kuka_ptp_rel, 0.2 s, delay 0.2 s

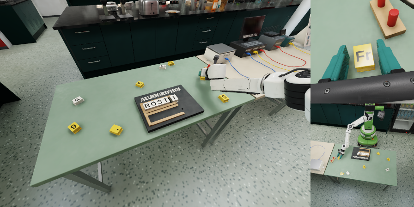R joints 65 82 -125 61 23 -26 -84, 966 -494 38, 65 -48 -59, -59 -81 0, 52. Torso joints 374. Base. Head -29 47. Camera 512 156 495, 60 -33 -73, -48 -87 0

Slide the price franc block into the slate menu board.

PTP_REL {A1 -0.12, A2 -0.15, A3 0.00, A4 -0.27, A5 -0.09, A6 0.08, A7 0.01}
GRIP(25.7)
